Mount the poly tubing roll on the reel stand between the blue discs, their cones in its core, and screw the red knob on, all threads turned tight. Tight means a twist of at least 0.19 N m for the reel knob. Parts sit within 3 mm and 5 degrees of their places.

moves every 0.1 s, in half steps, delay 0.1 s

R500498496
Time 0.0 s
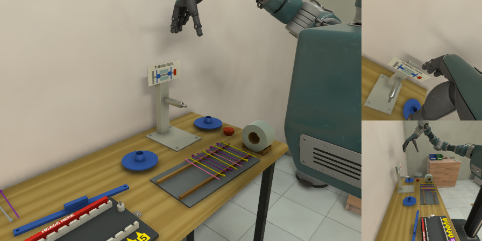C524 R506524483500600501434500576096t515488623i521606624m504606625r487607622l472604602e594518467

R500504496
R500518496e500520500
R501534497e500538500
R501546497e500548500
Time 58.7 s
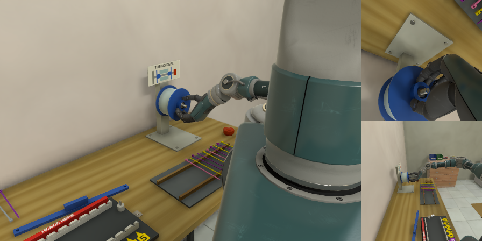C524 R504590492425501566483596479031t515525624i521569625m504571625r487564622l472566609e591551398

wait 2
Rt501522494i500488497m500488496
Rt500507498i500496499m500496499
Rt500499500i500501500m500501500r500501500l500501500
Rt500499500r500502500l500502500
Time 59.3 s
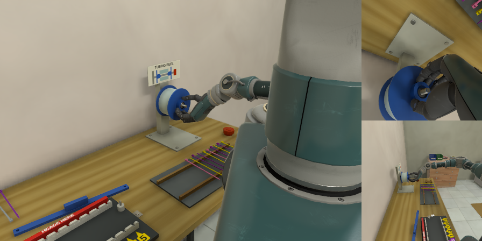C524 R504590492425501566483596479033t514524624i521570625m504573626r487564622l472566609e590551399

Rt500498500i500502500m500502500r500503500l500503500
Rt500498500i500502500m500502500r500503500l500503500
Rt500493500i500506500m500505500r500507500l500507500
Rt501490501i499508500m500506500r500512500l500511500
Rt501489501i499509500r500511500
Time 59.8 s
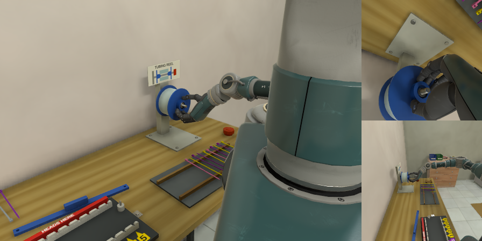C524 R504590492425501566483596479040t514521624i521574625m504577626r487570622l472572609e590551399

Rt501490501l500507500
Ri500501500
Rt500494500i501498500m500499500
Rt500492500i501501500m500502500r500504500l501504500
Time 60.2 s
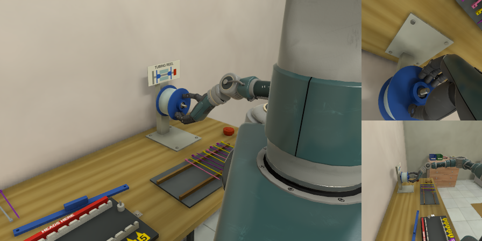C524 R504590492425501566483596479052t515514624i521581625m504580626r487579622l472581609e590551399

R500500496t500491500i500503500m500503500r500505500
R505498492t501491500m500504500l501503500
R514498485t500497500l500502500
R525500476t500503500m500501500
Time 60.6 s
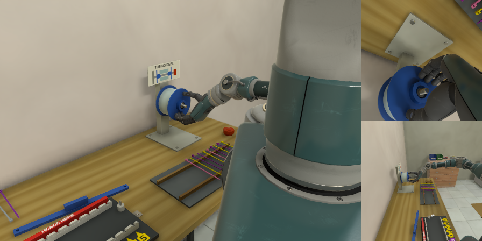C524 R505590491425501566483596479064t515505624i521583625m504583626r487583622l473585609e592551397

R532500471501498497500t500506500e523512477
R535500472501494495500t500503500i500502500m500502500r500502500l500502500
R534504482502490487500
R531506493503486482500
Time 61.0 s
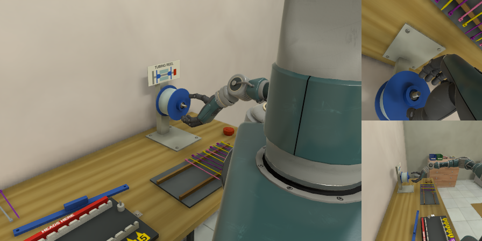C524 R512591486423503564486597479061t515509624i521584625m504585626r487584622l472587609e597552392

R524508504504482476500
R519510512505478474500
R517510516507476473500
R518508517507478473500
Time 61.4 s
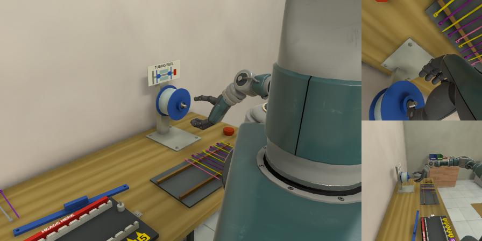C524 R517594487417516553507598482062t515508624i521585625m504586626r487585622l472588609e595550395

R518508517504478472500
R517508516504478472500
R517510516506478471500
R517510516507478473500
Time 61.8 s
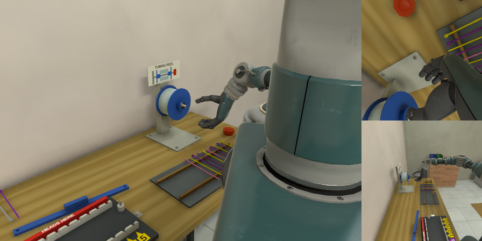C524 R522596491414532539530595488062t515508624i521585625m504586626r487585622l472588609e589547400

R515510517507478473500
R515510517505478474500
R517508516504478472500
R515508514506478471500
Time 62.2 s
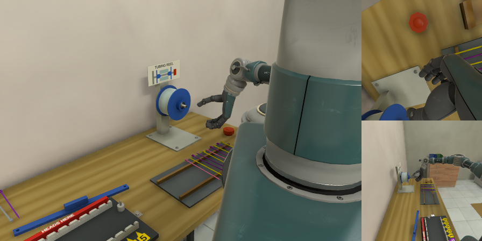C524 R525599494416548526550587499062t515508624i521585625m504586626r487585622l472588609e583545405

R514510515507478473500
R514510515507478473500
R515510514507480473500
R515510514506478471500
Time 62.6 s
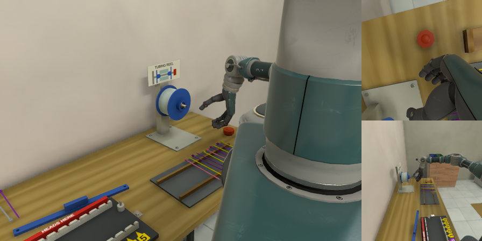C524 R529602498425565514566574513062t515508624i521585625m504586626r487585622l472588609e577543408

R514508515504478472500
R514510515505478474500
R513510513507478473500
R514510512507478473500
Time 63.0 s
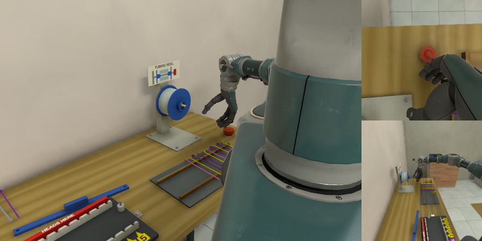C524 R533605501438579505577558527062t515508624i521585625m504586626r487585622l472588609e570543412

R514508512507478473500
R516506511507478473500
R518502510506478471500
R517498509504478472500
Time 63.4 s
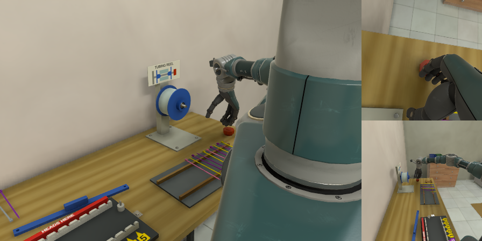C524 R538608504456590500581540543062t515508624i521585625m504586626r487585622l472588609e566543414

R519498507505478474500
R520496506507478473500
R522496505507478473500
R520496506507478473500
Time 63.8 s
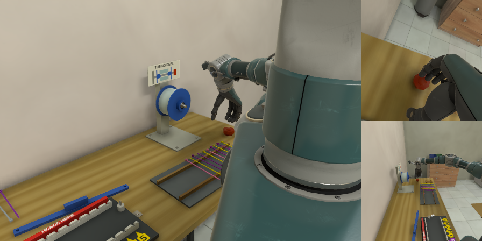C524 R543607507476597498579521558062t515508624i521585625m504586626r487585622l472588609e565543414

R519496505505480474500
R516496504504480476500e494508506
R514498503505484481500e497510502
R510498501503488486500
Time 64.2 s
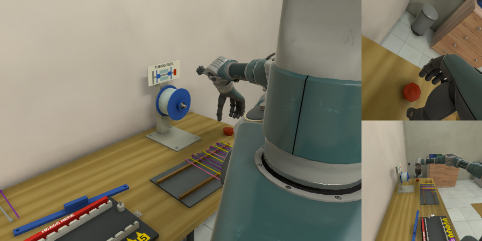C524 R547607508495600499571505570062t515508624i521585625m504586626r487585622l472588609e565544414

R508498498502494492500
hold
hold
hold
